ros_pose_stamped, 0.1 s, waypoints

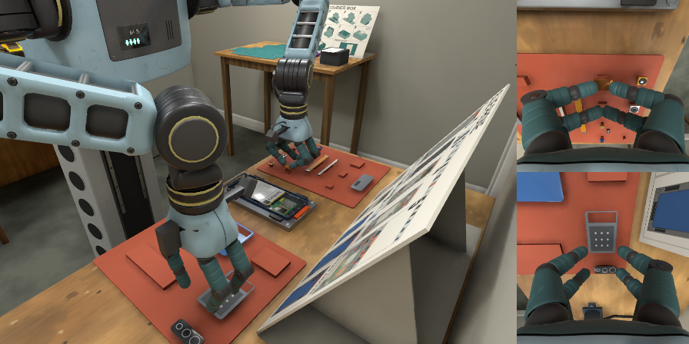R 427 -274 64, 0 0 -100, 97 -23 0, 39, tips 19 -28 131, 19 27 131, -19 27 131, -19 -28 131. L 375 140 14, 1 3 -100, -98 20 0, 11, tips 19 14 109, 19 -13 109, -19 -7 108, -19 7 108. Base. Camera 625 -497 405, -41 76 -51, 88 47 -2
right_pose: {position: {x: 0.4272, y: -0.2740, z: 0.0637}, orientation: {x: -0.784, y: -0.621, z: 0.001, w: 0.000}}
right_gripper: {position: 0.0388}
right_thumb: {thumb_x: 0.0186, thumb_y: -0.0276, thumb_z: 0.1308}
right_index: {index_x: 0.0186, index_y: 0.0274, index_z: 0.1308}
right_middle: {middle_x: -0.0186, middle_y: 0.0275, middle_z: 0.1307}
right_ring: {ring_x: -0.0186, ring_y: -0.0276, ring_z: 0.1307}
left_pose: {position: {x: 0.3754, y: 0.1404, z: 0.0137}, orientation: {x: -0.631, y: 0.776, z: 0.010, w: 0.014}}
left_gripper: {position: 0.0114}
left_thumb: {thumb_x: 0.0185, thumb_y: 0.0142, thumb_z: 0.1087}
left_index: {index_x: 0.0186, index_y: -0.0134, index_z: 0.1088}
left_middle: {middle_x: -0.0186, middle_y: -0.0067, middle_z: 0.1082}
left_ring: {ring_x: -0.0186, ring_y: 0.0065, ring_z: 0.1082}
base: {forward: 0.0000, left: 0.0000, turn_left: 0.000}

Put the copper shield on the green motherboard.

right_pose: {position: {x: 0.4270, y: -0.2743, z: 0.0635}, orientation: {x: -0.784, y: -0.621, z: 0.001, w: 0.000}}
right_gripper: {position: 0.0377}
right_thumb: {thumb_x: 0.0186, thumb_y: -0.0277, thumb_z: 0.1308}
right_index: {index_x: 0.0186, index_y: 0.0275, index_z: 0.1308}
right_middle: {middle_x: -0.0186, middle_y: 0.0276, middle_z: 0.1306}
right_ring: {ring_x: -0.0186, ring_y: -0.0277, ring_z: 0.1306}
left_pose: {position: {x: 0.3756, y: 0.1404, z: 0.0174}, orientation: {x: -0.631, y: 0.775, z: 0.010, w: 0.014}}
left_gripper: {position: 0.0000}
left_thumb: {thumb_x: 0.0185, thumb_y: 0.0130, thumb_z: 0.1079}
left_index: {index_x: 0.0186, index_y: -0.0111, index_z: 0.1075}
left_middle: {middle_x: -0.0186, middle_y: -0.0049, middle_z: 0.1072}
left_ring: {ring_x: -0.0186, ring_y: 0.0048, ring_z: 0.1072}
base: {forward: 0.0009, left: 0.0006, turn_left: 0.000}
